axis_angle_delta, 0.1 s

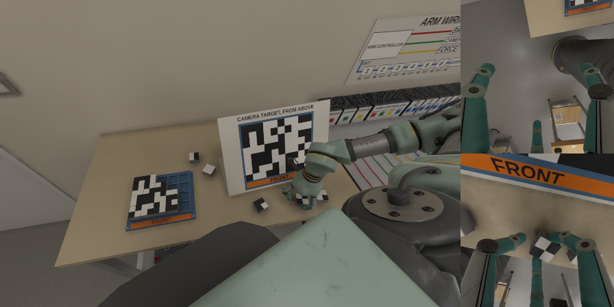R 236 -418 33, 0 0 -100, -58 -81 0, 45, tips 0 -29 147, 27 15 146, -27 15 147. L 354 383 408, 0 0 -100, 0 -100 0, 142, tips 0 82 147, 71 -41 147, -71 -41 147. Base. Head -31 50. Camera 90 -40 671, 55 -33 -77, -52 -86 0

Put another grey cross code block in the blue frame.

right position: -0.1 -0.1 0.4; gripper: 4.2; thumb: 0.0 0.2 0.0; index: -0.2 -0.1 0.0; middle: 0.3 -0.1 0.0
left position: 0.0 0.0 0.0
base: 0.0 0.0 0.0
